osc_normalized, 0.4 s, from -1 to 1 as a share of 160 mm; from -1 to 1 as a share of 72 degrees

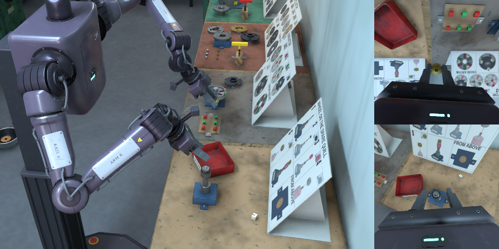R 475 -70 211, 58 28 -77, 42 -91 -2, 50. L 484 277 184, 61 8 -79, 1 99 11, 27. Base. Camera 588 -1157 1082, -12 81 -57, 99 14 -1

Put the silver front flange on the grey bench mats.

[0.022, 0.065, -0.106, -0.026, 0.030, -0.030, 0.09, 0.000, -0.002, 0.000, 0.000, 0.000, 0.000, 1.00, 0.000, 0.000, 0.000]
